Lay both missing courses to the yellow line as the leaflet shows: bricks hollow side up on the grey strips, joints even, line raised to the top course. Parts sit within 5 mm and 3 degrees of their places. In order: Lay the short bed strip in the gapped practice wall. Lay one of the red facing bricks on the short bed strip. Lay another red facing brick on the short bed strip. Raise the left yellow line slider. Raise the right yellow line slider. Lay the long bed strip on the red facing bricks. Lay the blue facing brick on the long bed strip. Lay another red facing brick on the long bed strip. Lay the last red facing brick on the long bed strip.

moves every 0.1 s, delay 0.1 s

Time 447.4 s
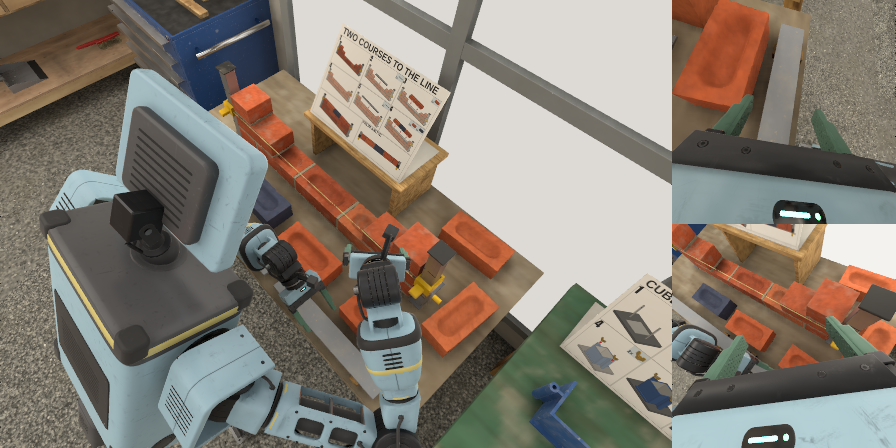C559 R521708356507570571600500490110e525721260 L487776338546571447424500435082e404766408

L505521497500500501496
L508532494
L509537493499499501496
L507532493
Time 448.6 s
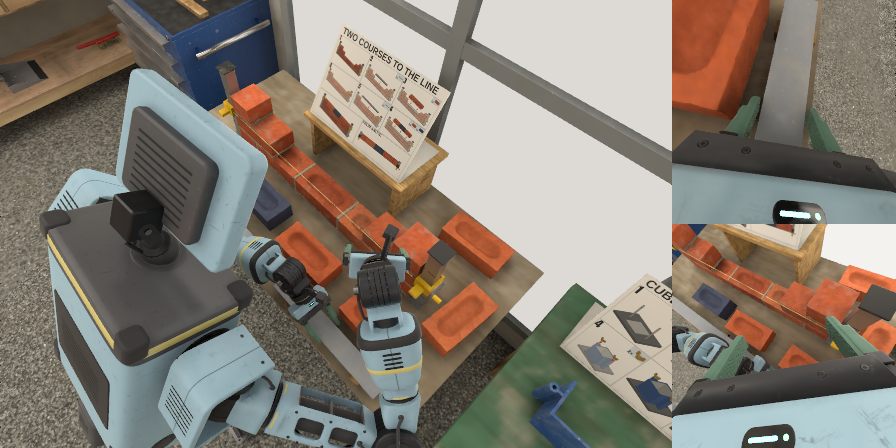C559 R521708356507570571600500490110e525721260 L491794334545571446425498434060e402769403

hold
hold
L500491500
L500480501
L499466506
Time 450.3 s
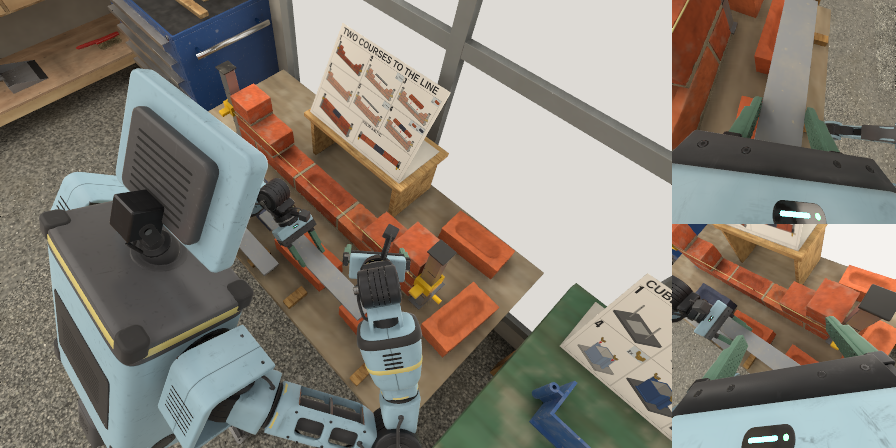C559 R521708356507570571600500490110e524721260 L481762381546571446424499434059e390756433

L492493552
L493493552
L492493552
L492493551e489490511
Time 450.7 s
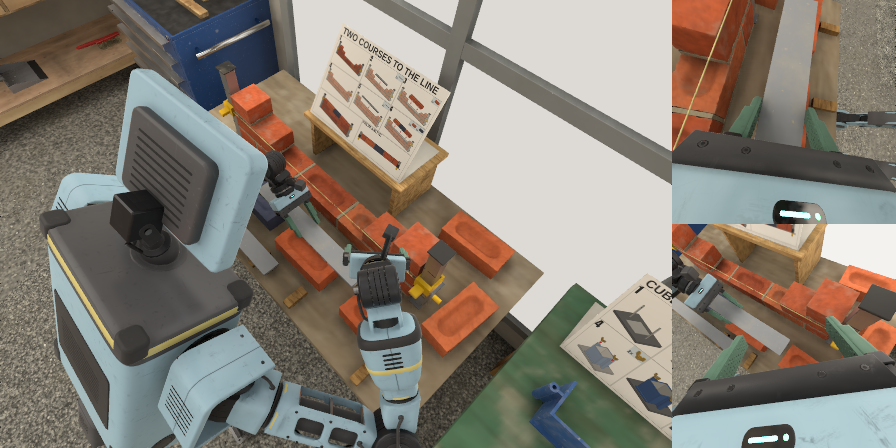C559 R521708356507570571600500490110e524721260 L477758406546571446424499435059e381749442

L492492551
L492492550
L492492548
L494494538
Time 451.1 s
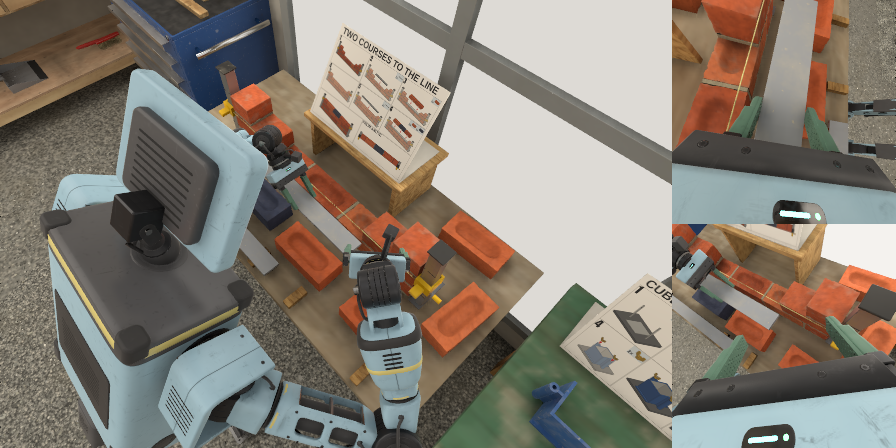C559 R521708356507570571600500490110e525721260 L474755428546570446424499435059e379744447

L495496526
L498498512
hold
L500500500
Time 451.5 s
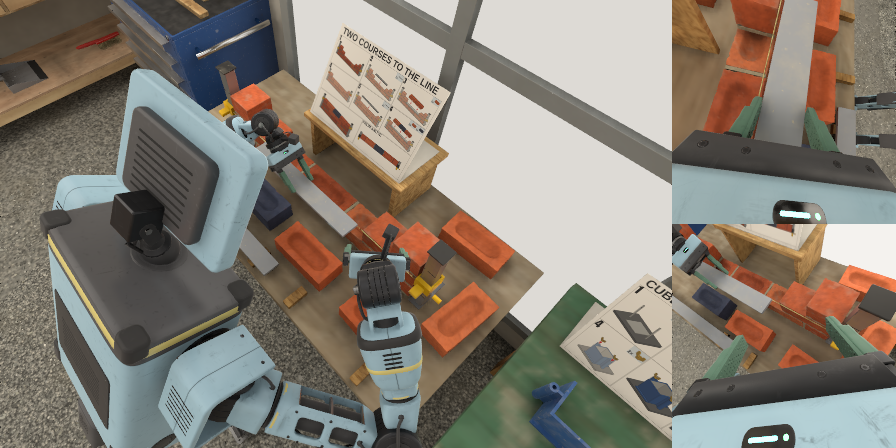C559 R521708356507570571600500490110e525721260 L472754437546571446425499434059e378741448

hold
L501500501
L506500505
L514501512
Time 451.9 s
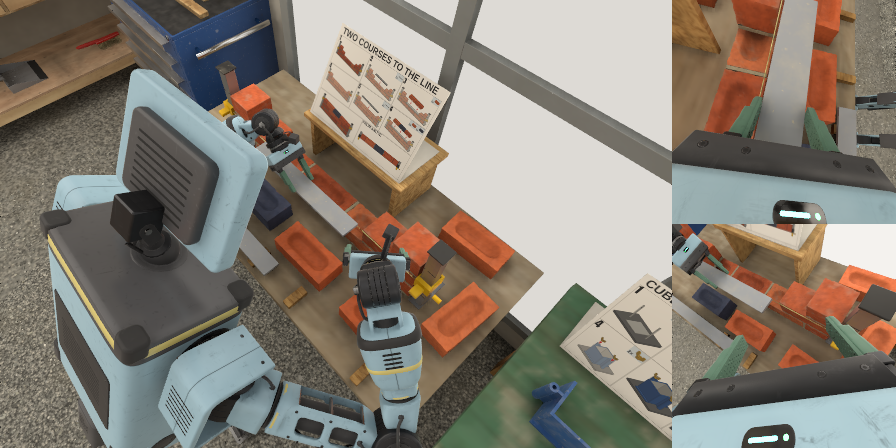C559 R521708356507570571600500490110e525721260 L473754438546571446425499434059e379741448

L524501521
L531503528
L533510530
L530518527
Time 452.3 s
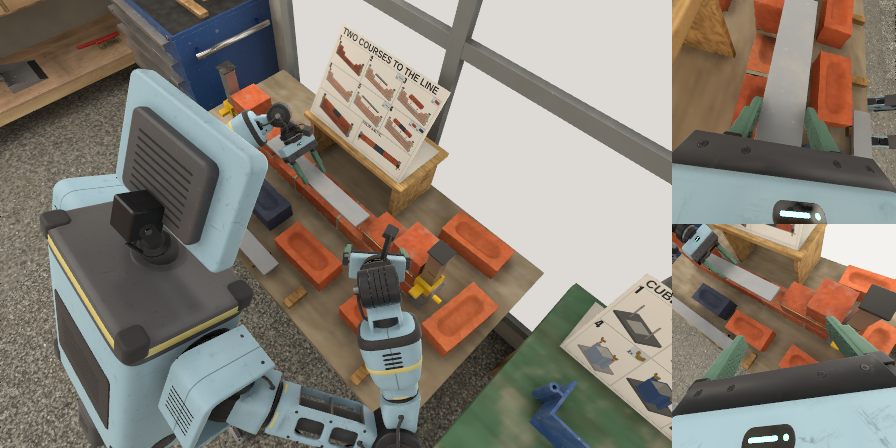C559 R521708356507570571600500490110e525721260 L484755447546570445424499435059e389737447

L520528518
L511536510
L502538504
L498532499
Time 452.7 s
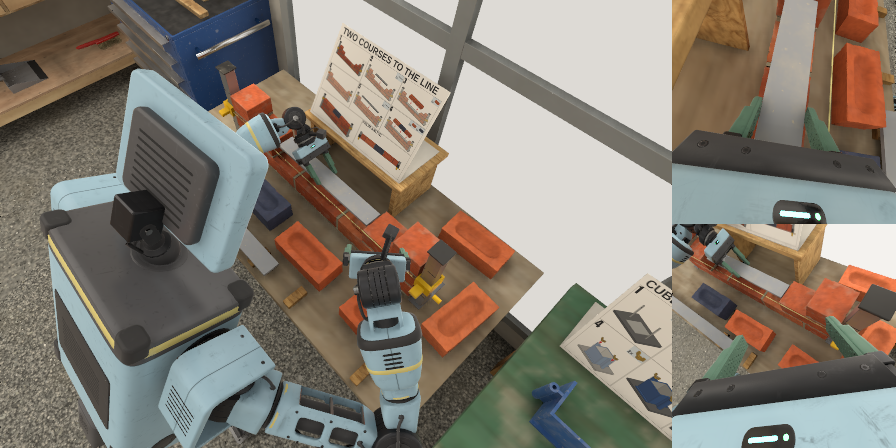C559 R521708356507570571600500490110e525721260 L491768454546570446425499434059e401734444

L496524497
L496517497
L498512499
L499509499
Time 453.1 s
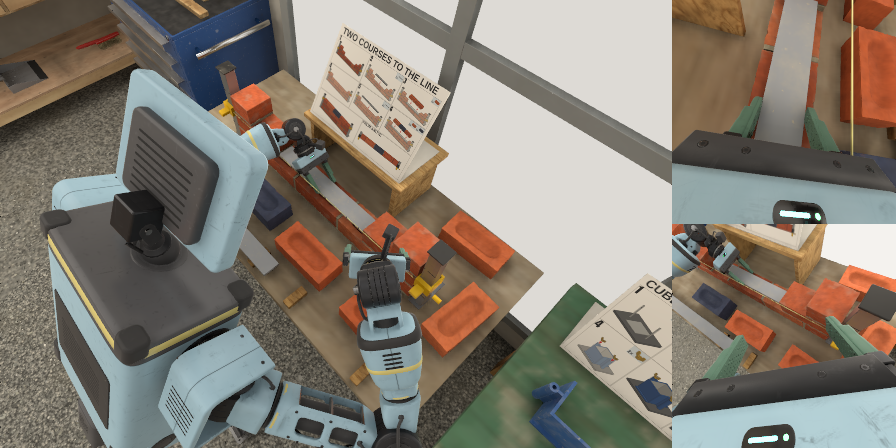C559 R521708356507570571600500490110e525721260 L490778453547570446425499434059e400738442

L500505499
L500501500
hold
hold
L500500500500500500515
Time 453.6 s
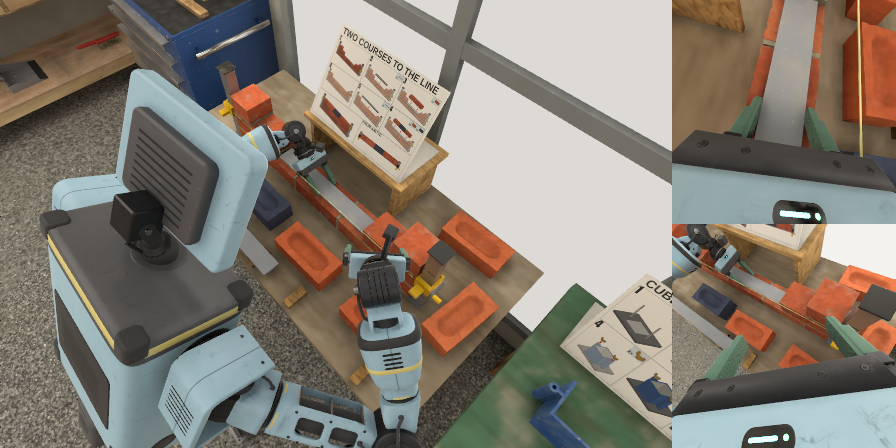C559 R521708356507570571600500490110e525721260 L490779453547570446425499434059e400739441

hold
hold
hold
R501503499500498500500 L500495500
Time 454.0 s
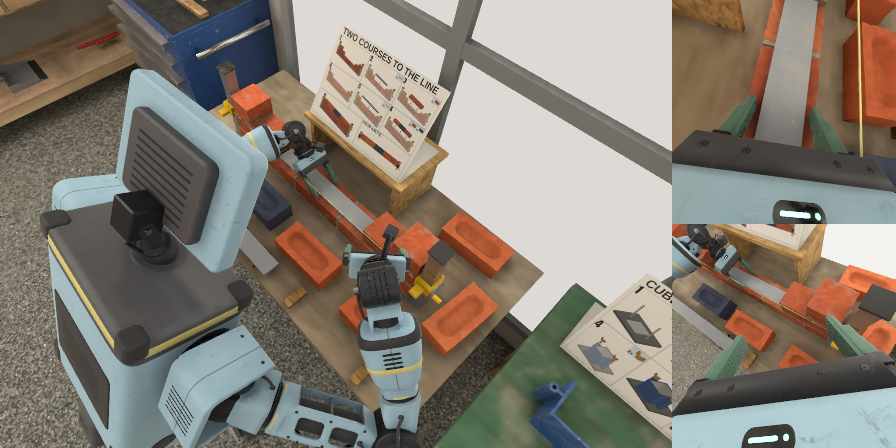C559 R521708356507570571600500490110e525721260 L490779453547570446425499434074e400739441

R502510496500495500500 L500486500
R504520493500491500500 L500473500
R505530489499487500500 L500462500
R507538487499485499500 L499457498
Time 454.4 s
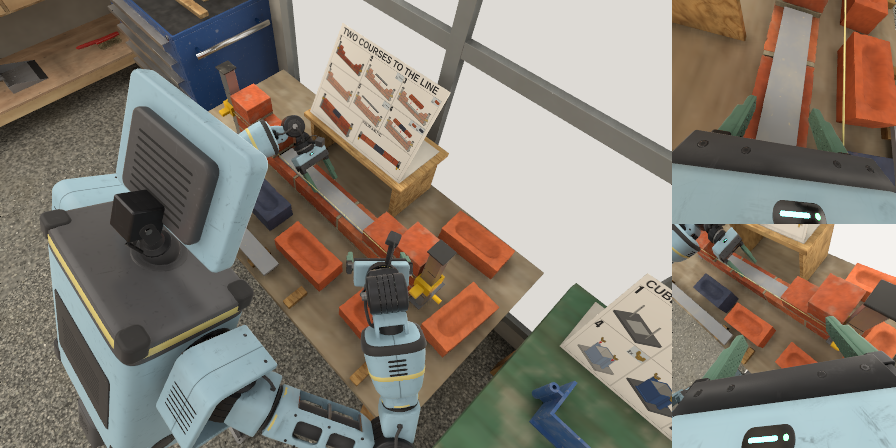C559 R522716353498571571600500503110e521724253 L490769453547570446425499434074e399736444

R508544487499484499500 L495457495e495492506
R508545487499484500500 L487465487500499500500
R508544486499485500500 L477478476
R507544485499486499500 L468490467499499500500
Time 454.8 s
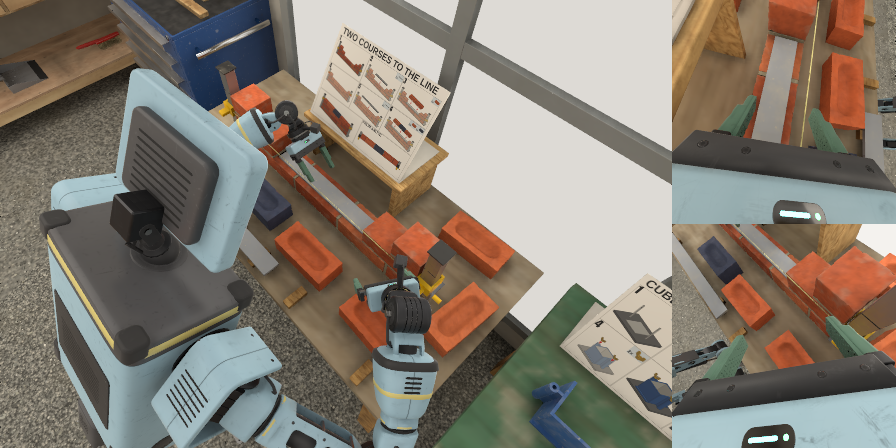C559 R526735347482572567597500526110e515728244 L484754447547571447426500433074e391736447

R506544483499487499500 L463497462499498500500
R506545481499487499500 L462503461
R506546481499487499500 L463508461499499500500
R505546481498487500500 L464513461499499500500
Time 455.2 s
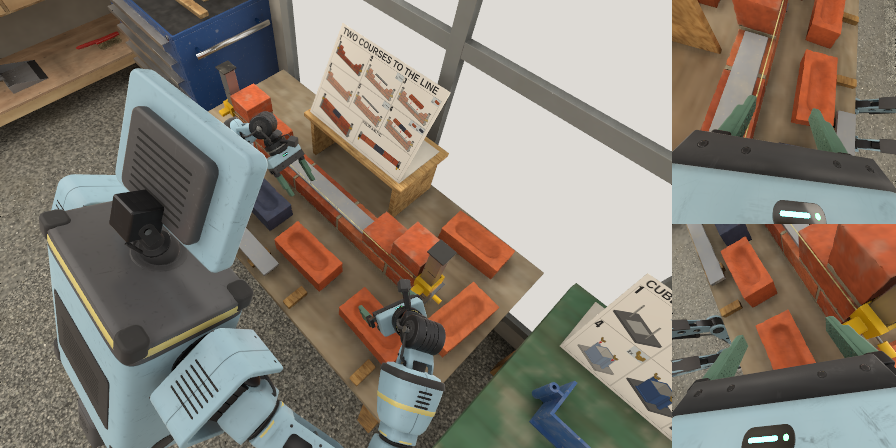C559 R528752341472573563591499542110e511731240 L470754433548571448427500432074e377742447

R504545481498487500500 L464518462499499500500
R504540483499487499500 L464521463499499500500
R503530487499489499500 L465523465499499500500
R502519492499493499500 L469521469500499500500
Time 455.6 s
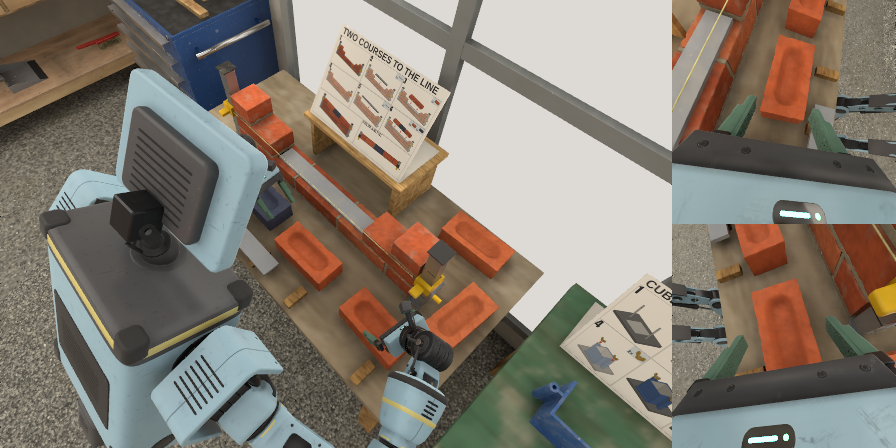C559 R530770333461574555581499559110e509735239 L455762417549571449429499430074e358748445

R501509497 L476517477500499500500
R501502499500499500500 L484511485
L493506494
hold
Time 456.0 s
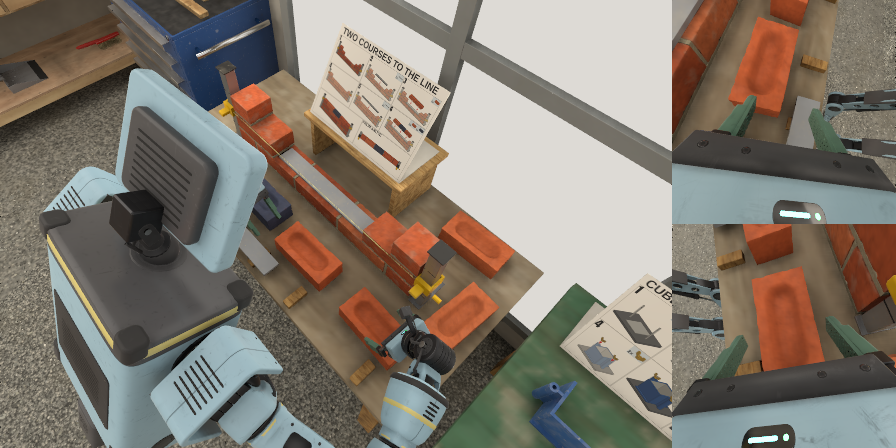C559 R530773332459574553578499562110e508737240 L446768409550571450430500429074e345750441

hold
hold
R496505504
R493512509499500500500
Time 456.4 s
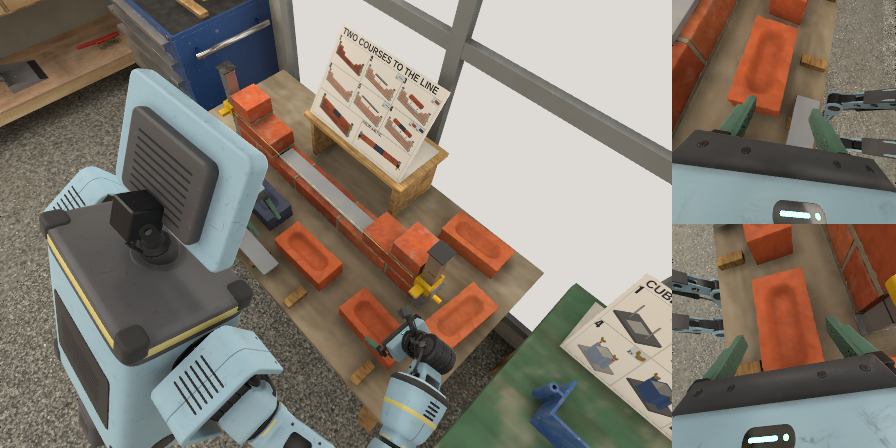C559 R530774332459574553578499562110e508738240 L446768409550571450429499429074e345750441

R491520512 L500500500
R491524512
R492524509
R494522507
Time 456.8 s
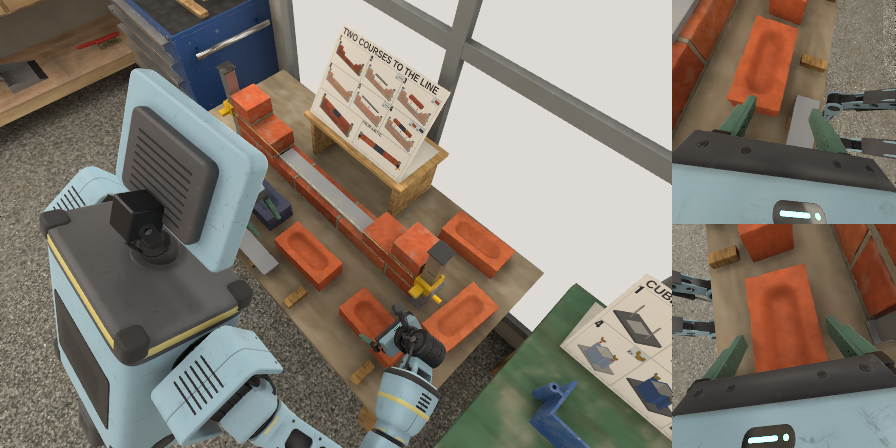C559 R527782337458574552578500562110e508742243 L446768409550571450429499429074e345750441

R496520505
R497517503
R499510502
hold
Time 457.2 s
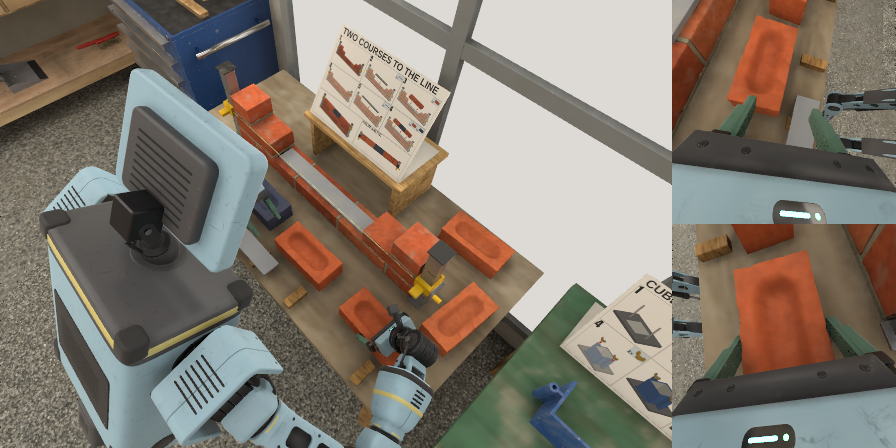C559 R525790339459574552578500562110e506746245 L446768409550571450429499429074e345750441

R500500500
R500499499500500500479
hold
R500500500
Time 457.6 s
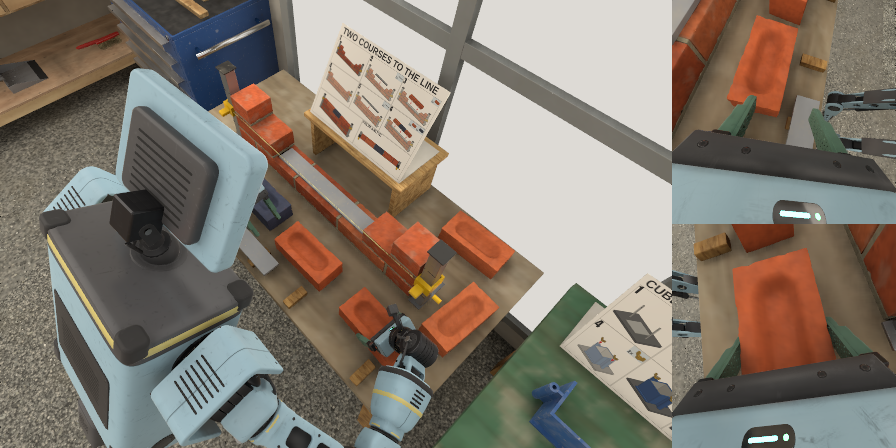C559 R525790339458574552578500562102e506746245 L446768409550571450429499429074e345750441

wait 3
R500491501
R499481503
R495466512
R491454522
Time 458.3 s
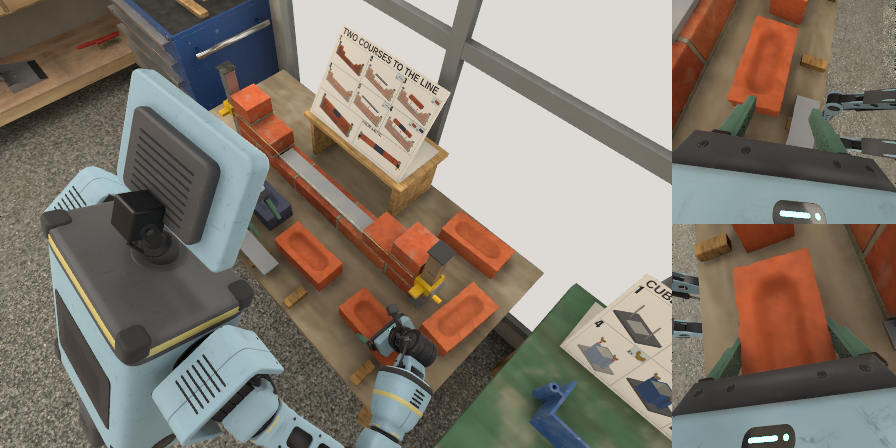C559 R524787339459575551578501562102e507745246 L446768409549571450429499429074e345750441

R486448529502499500500
R484453533
R482460536502499500500
R480467538
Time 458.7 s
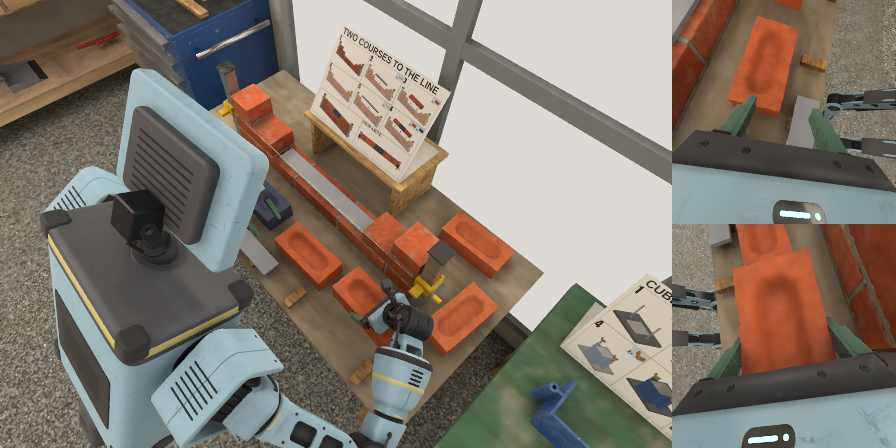C559 R519771351459575551578500563102e511744253 L446768409550571450429499429074e345750441

R479468539e507508541
R479469540502498500500e506506544
R479471540e506501544
R480471541e505497544
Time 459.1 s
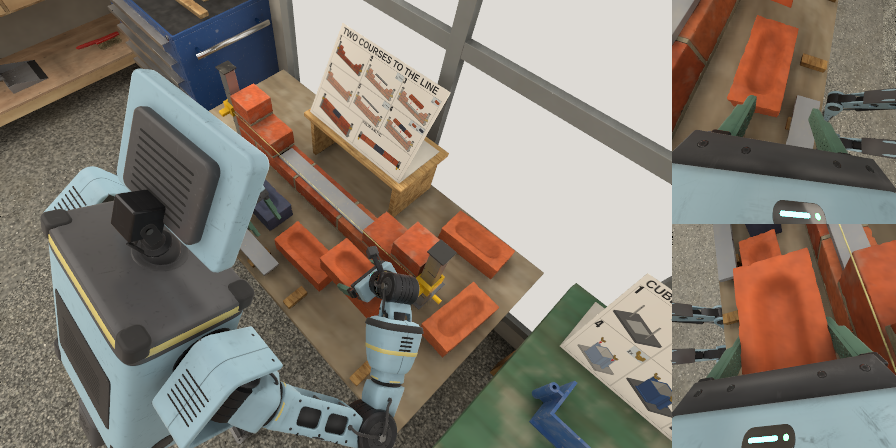C559 R511761367458575551577500564102e515747270 L446768409549571450429499429074e345750441

R480473541501499501500e503496545
R479474542e501494546
R480477543e499492546
R481479544e496491545
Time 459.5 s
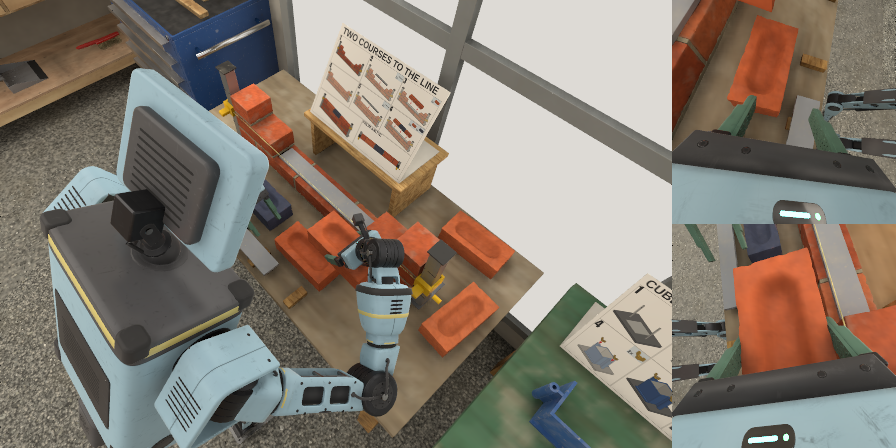C559 R501751388457575550576500565102e516745295 L446768409549571450429499429074e345750441

R483482544e494490544
R484484543502499500500e493489541
R488488534e493490531
R492490522501500500500e495492520
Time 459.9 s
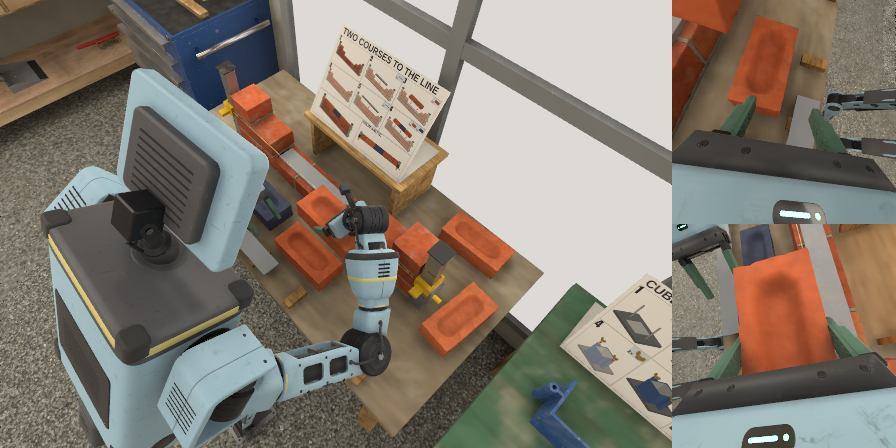C559 R495747405456575550576500565102e514742309 L446768409549571450429499429074e345750441

R497491510e498495509
Re500498502
hold
R501494498
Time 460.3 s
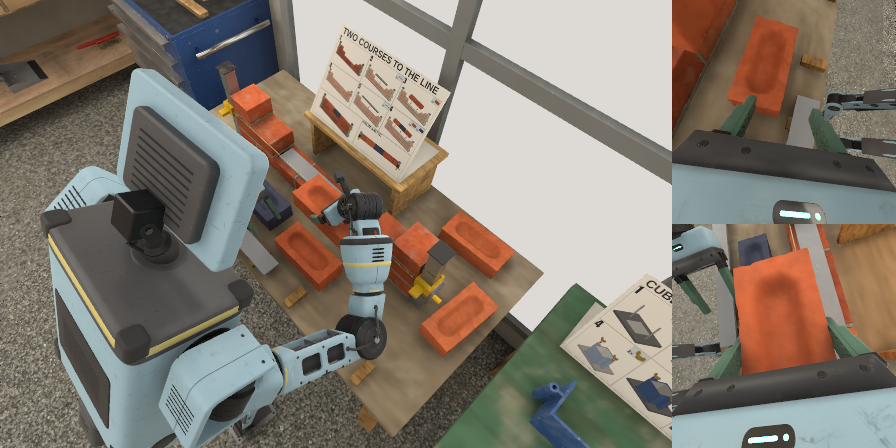C559 R492746412457575550576500565102e512740315 L446768409549571450429499429074e345750441

R501494499
R506494506
R511494515
R520494527
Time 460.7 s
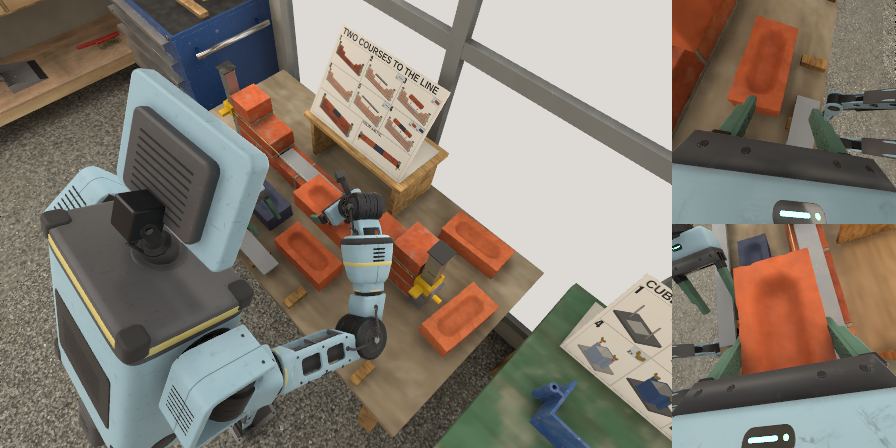C559 R493746413456575550575500566102e512740316 L446768409550571450429499429074e345750441

R525495535
R527496537
R525498534
R521507528
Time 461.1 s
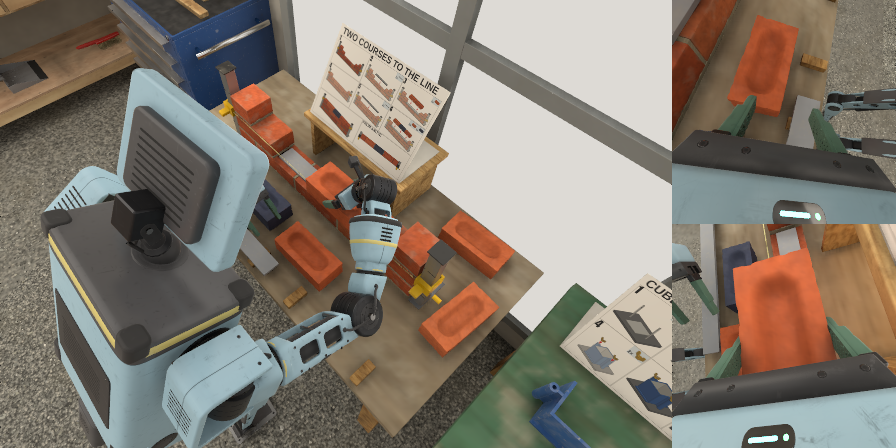C559 R503747427456574550575500566102e509731328 L446768409549571450429499429074e345750441

R516519521
R509529510
R501528500
R495521493501500500500
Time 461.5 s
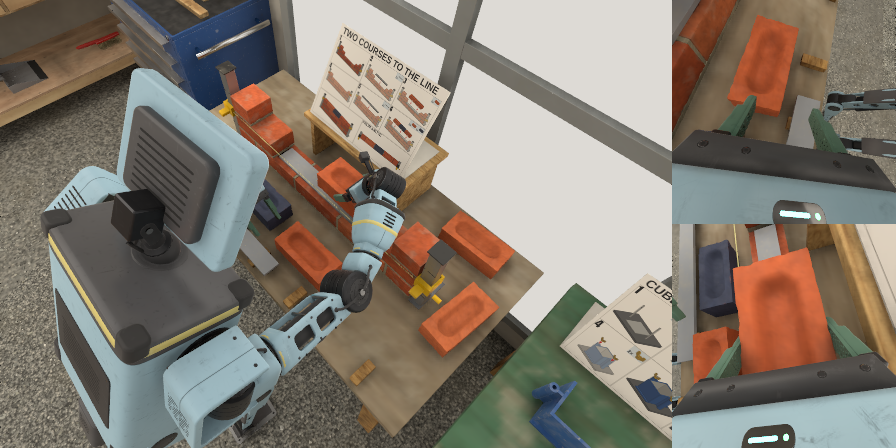C559 R510758437456574550575500566102e503725338 L446768409549571450429499429074e345750441

R493512491
R495506492
R497504495
R499504498
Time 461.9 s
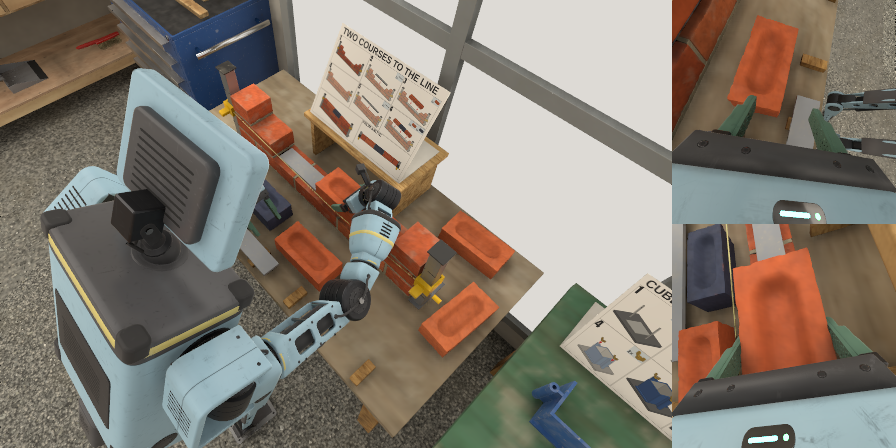C559 R507767435456574551576500566102e503732335 L446768409550571450429499429074e345750441

R500503499
R500503498
hold
hold
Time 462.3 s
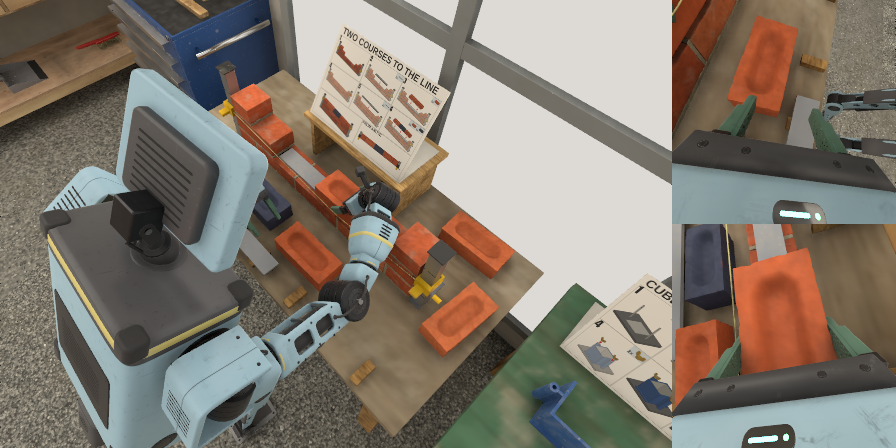C559 R507769434456574551575500566102e503732335 L446768409550571450429499429074e345750441

R499507500500500500510
R499506500
hold
R500502499
R500499499
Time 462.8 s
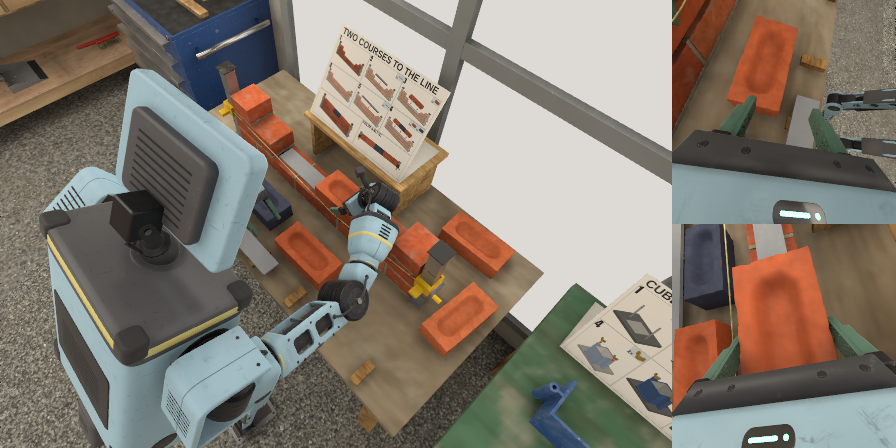C559 R507769435456574550575500566110e502733335 L446768409550571450429499429074e345750441

R500497499 L501499499500500500503
R500493500 L507501497
R500487500 L516503495500501501533
R500474500 L528506491501501502500
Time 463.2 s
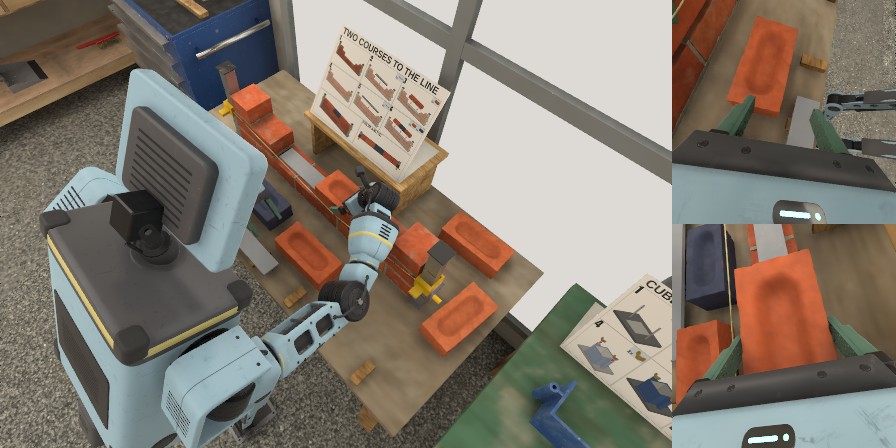C559 R507768434456574550575500566110e503732335 L447768408550571450430499429077e346750441

R500463498 L537507488502502502500
R501459492501504500500 L541507486502502502500
R502464483501509500500e516507478 L540507486502502501500
R502473475501514500500 L532506489502502501500
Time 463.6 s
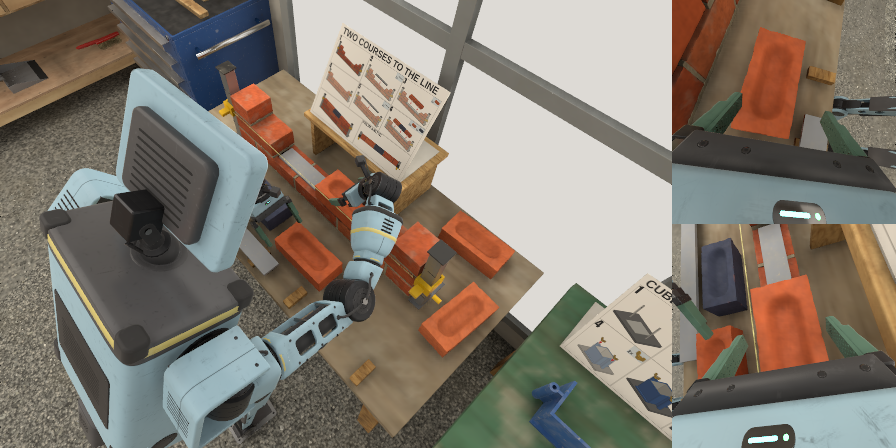C559 R507752432458574553578499563110e508730330 L463772403546573450427498431110e368756439

R502482469501517501500 L522504493
R503489462501517501500 L510502497
R504492456501516501500 L503500499
R505496451501513501500
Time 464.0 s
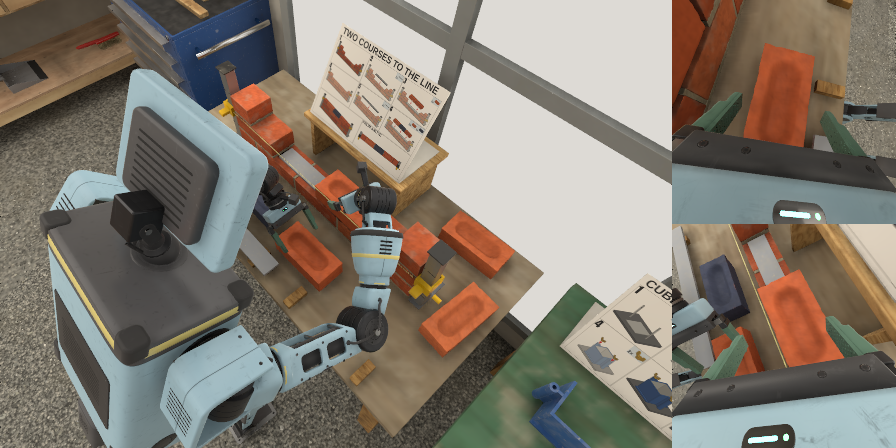C559 R508745417472573563591499541110e515739311 L471774400544574450426499432110e375757437

R506499449501510501500
R507501448500508501500
R507503448500506500500e503510450
R508505448500506500500
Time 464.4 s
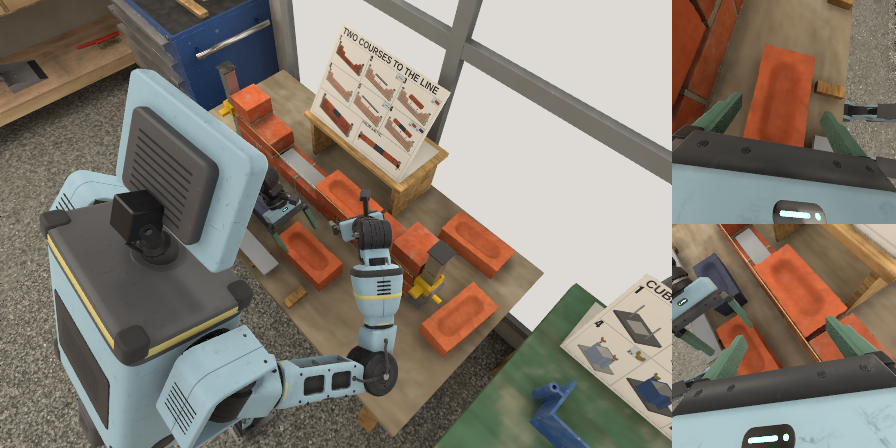C559 R510744398481572567596499528110e517743294 L471773400545574450426499432110e375757437

R510505449500508501500
R512505449500510501500
R514506450501512501500
R515507454501515500500
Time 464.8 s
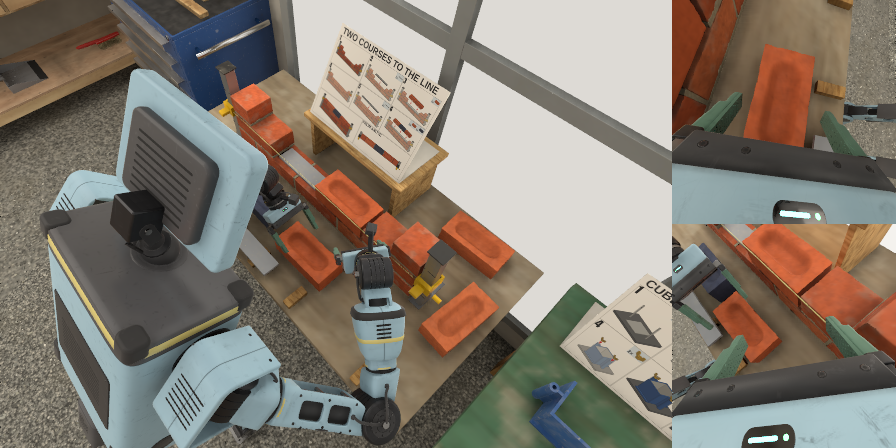C559 R514746376490571569599499516110e516745270 L471773400545574450426499432110e375757437

R516507458501516500500
R513506469500513501500
R509504480500509501500
R505502491500505500500
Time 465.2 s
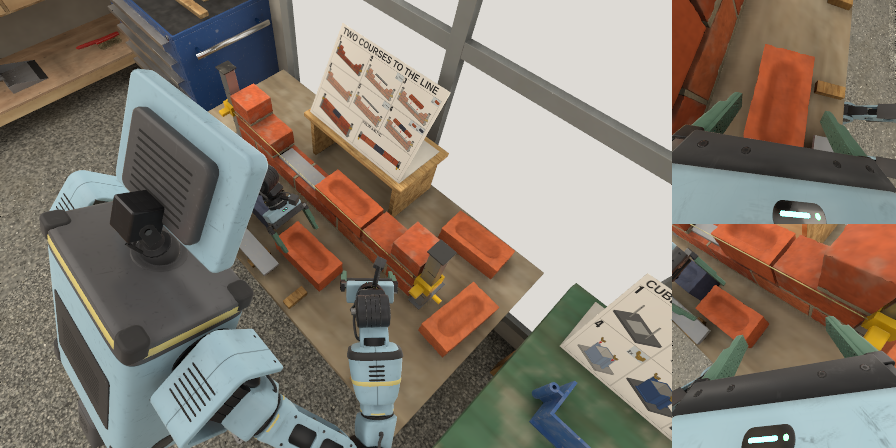C559 R520749358504570571600500495110e512741249 L471773400545574450426499432110e375757437

hold
hold
L504506497
L508513493
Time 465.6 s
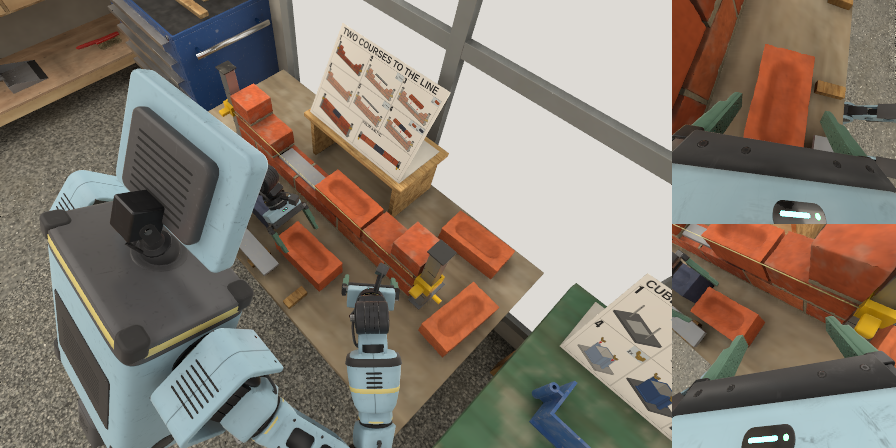C559 R521750356507570571600500490110e511740246 L471773400545574450426499432110e375757437

L510520490
L510524490
L508525491
L506524494
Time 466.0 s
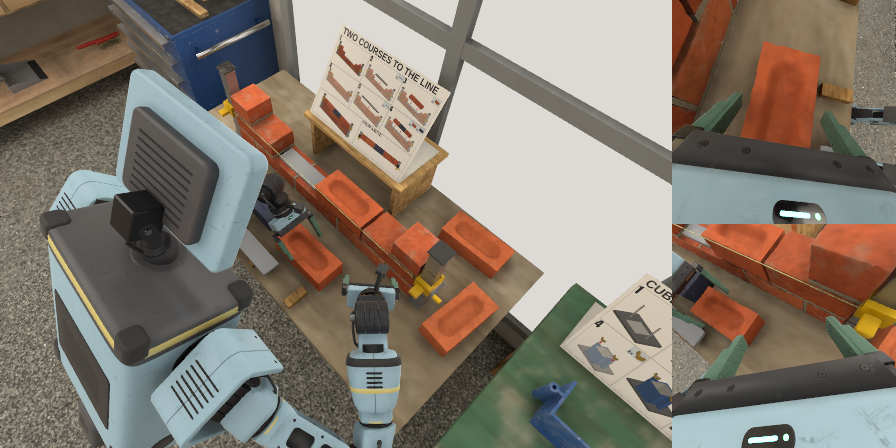C559 R521750356507570571600500490110e511740246 L475783396545574450426499432110e378761433

L504520496
L503516497
L502509499
hold
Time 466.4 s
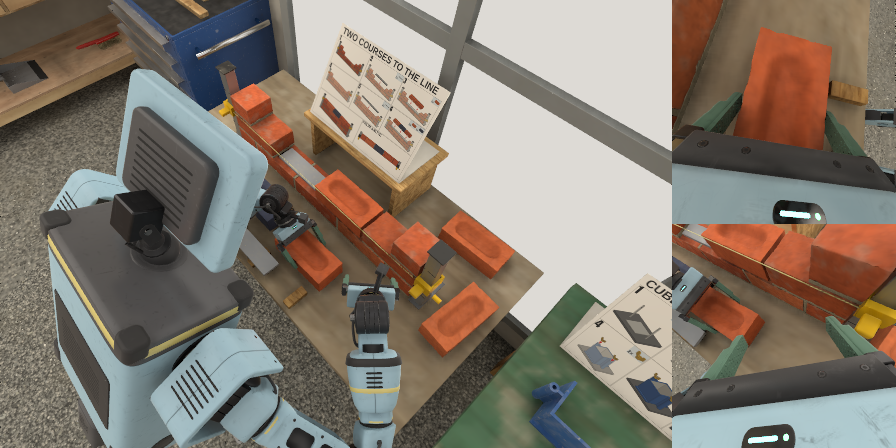C559 R521750356507570571600500490110e511740246 L477790394545574450427499432110e378762431

L500500500
L499500500500500500479
hold
L500500500
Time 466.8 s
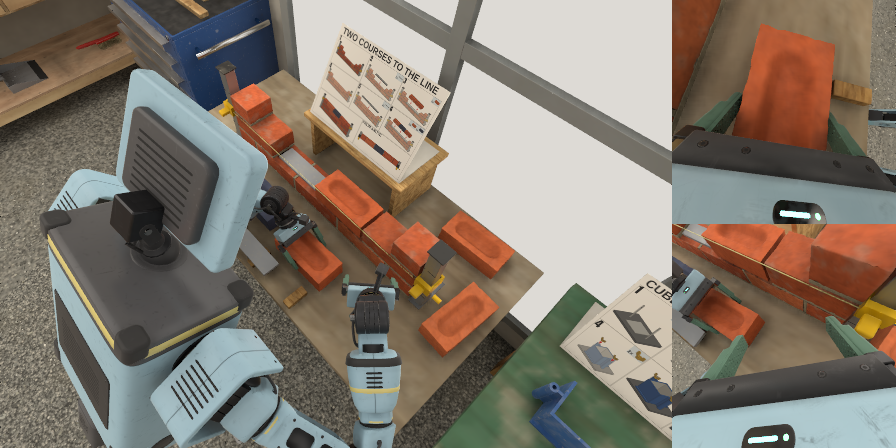C559 R521750356507570571600500490110e511740246 L477791394545574450427499432102e378763430

hold
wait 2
L500490500
L499479502
L496462510e503489510
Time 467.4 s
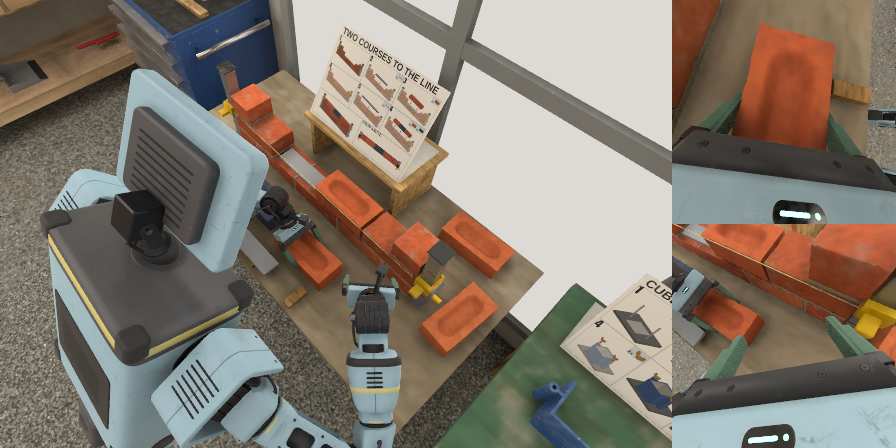C559 R521750356507570571600500490110e511740246 L476791394544575450427498432103e378763430

L493448519
L487441529
L484445534500501498500
L484452538
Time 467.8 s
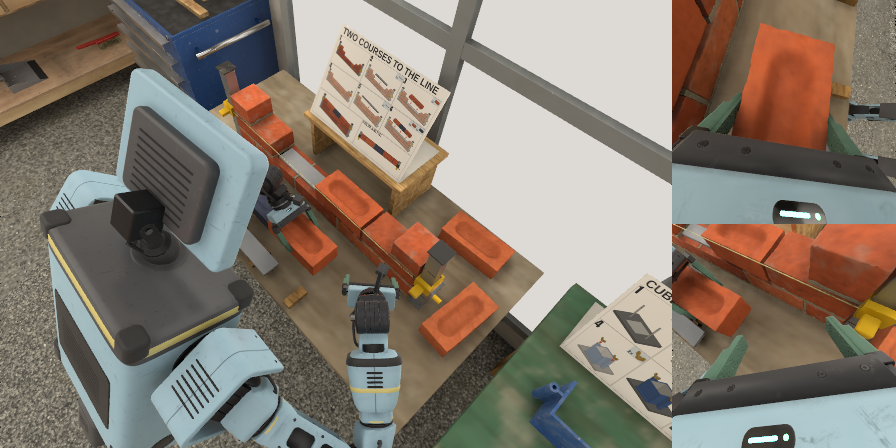C559 R521750356507570571600500490110e511739246 L472773403543575450426498432103e377757436

L484458539
L484460542
L484461544499500498500
L485465546
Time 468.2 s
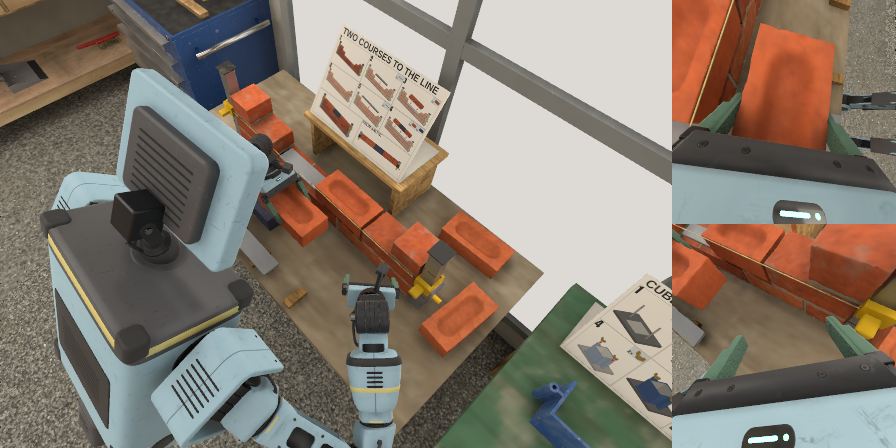C559 R521750356507570571600500490110e511739246 L465759420543575450425498434103e372748445

L486468548500500498500
L487473549
L488476548
L490481539
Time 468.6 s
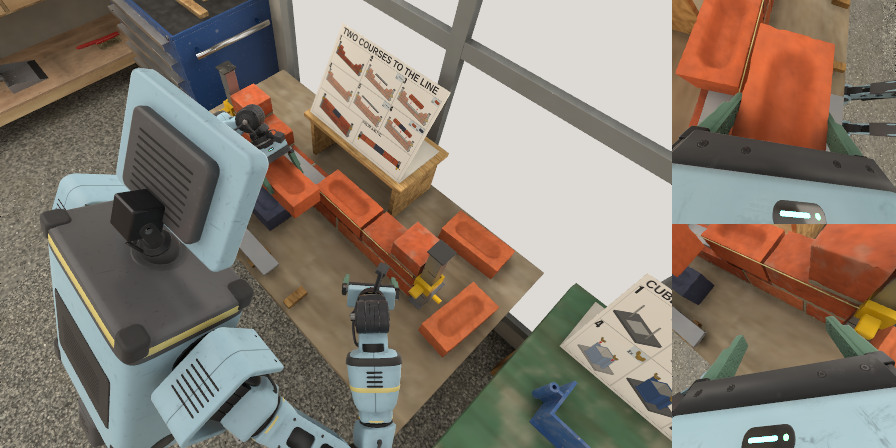C559 R521750356507570571600500490110e511739246 L459749442543575449425498434103e369738451

L494485527
L497489513500500499500
hold
hold
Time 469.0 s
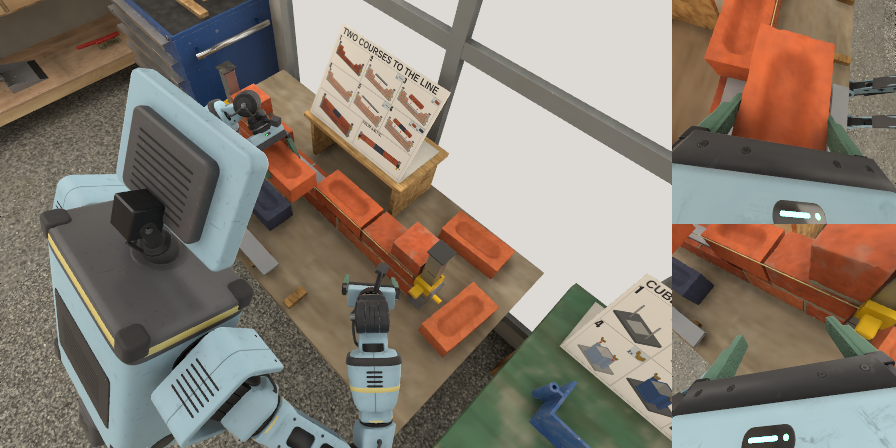C559 R521750356507570571600500490110e511739246 L458747450543575449425498434103e369736452

hold
hold
hold
L499492500
hold
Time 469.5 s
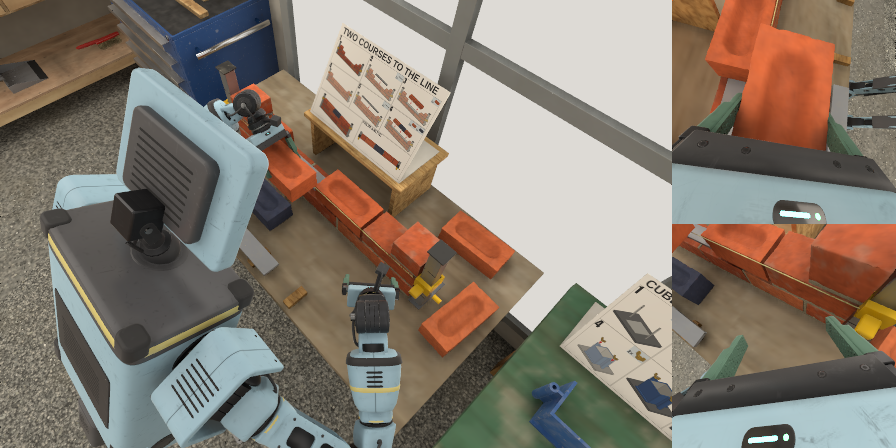C559 R521750356507570571600500490110e511739246 L458747450543575449425499434103e369736452

L499492499499500499500
hold
L498493500
hold
L501494504
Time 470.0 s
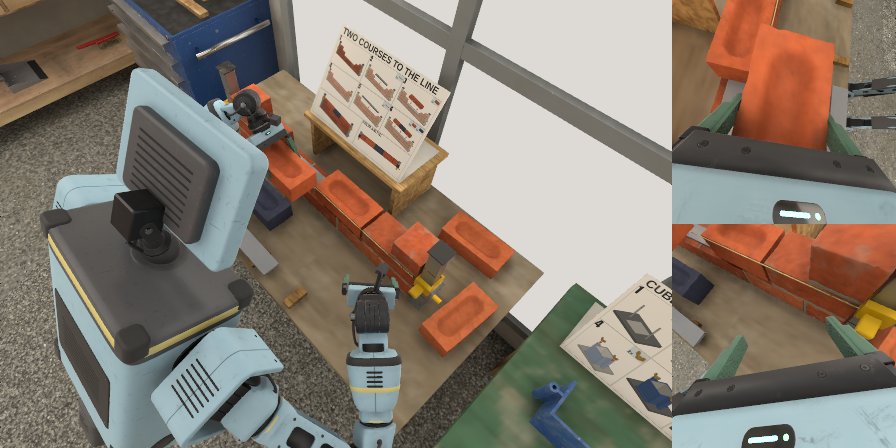C559 R521750356507570571600500490110e511740246 L458746449543574449425499434103e369736452

L506494511
L513495521
L520495532
L524497539
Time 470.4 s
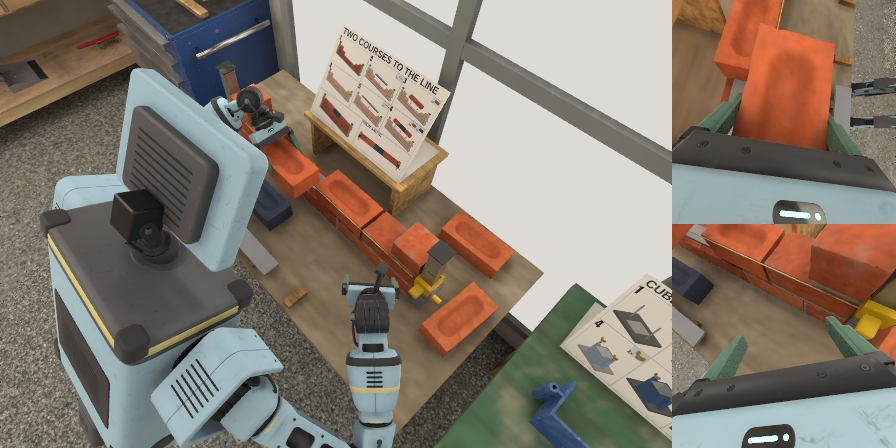C559 R521750356507570571600500490110e511740246 L461747454543574448425498434103e373734452

L525498540
L522503536
L517513528501499499500
L511525519
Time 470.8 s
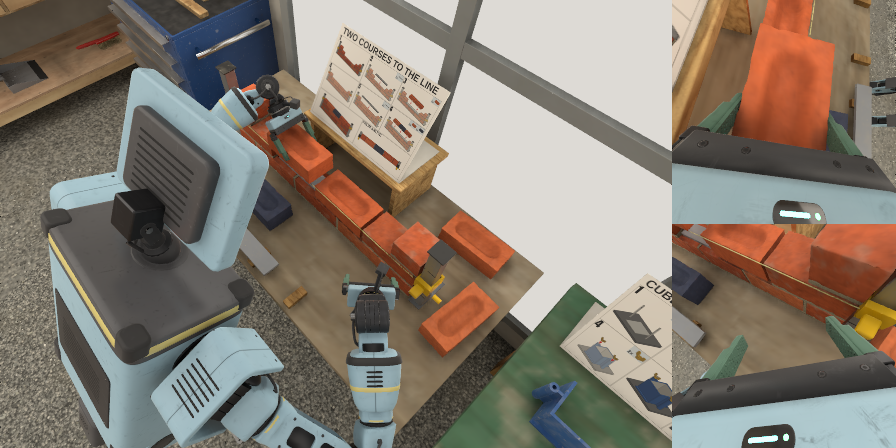C559 R521750356507571571600500490110e511739246 L473750472544573448425499434103e393724451

L502530507
L495526499
L491517494
L491509493
